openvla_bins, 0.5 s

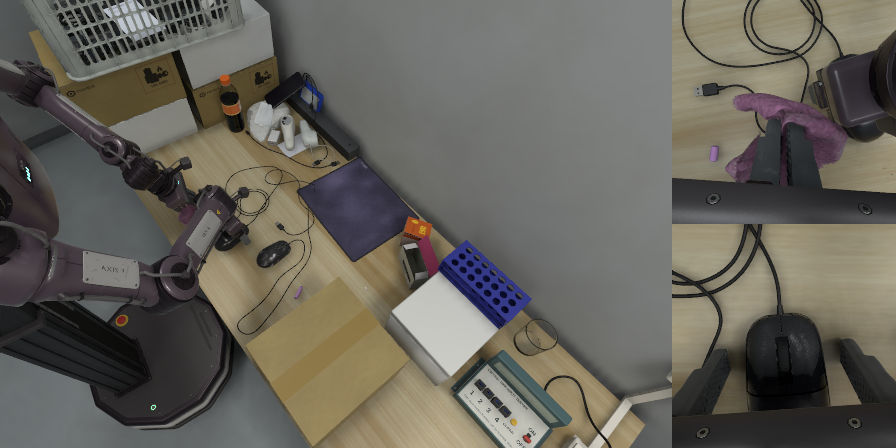R -308 23 1224, 11 41 91, 71 60 -36, 88. L -404 -68 1154, 36 27 90, 41 82 -41, 5. Base. Camera 1080, 3 -52 -85

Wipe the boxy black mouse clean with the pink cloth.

120 133 121 175 168 105 204 134 121 134 120 134 180 10 128 128 128
